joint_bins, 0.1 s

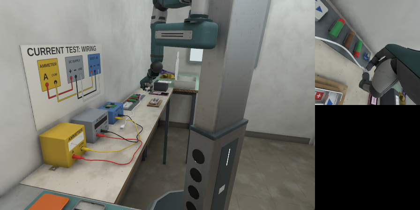R joints 11 78 103 -44 -37, 553 -106 65, 12 -39 -91, 95 30 0, 2, tips 18 35 106, 19 57 108, 7 45 63. Torso joints 916. Base. Camera -465 681 412, 71 -62 -33, -65 -76 4

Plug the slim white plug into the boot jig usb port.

133 135 113 135 125 0 128 128 128 128 128 128 128 128 128 128 128 128 128
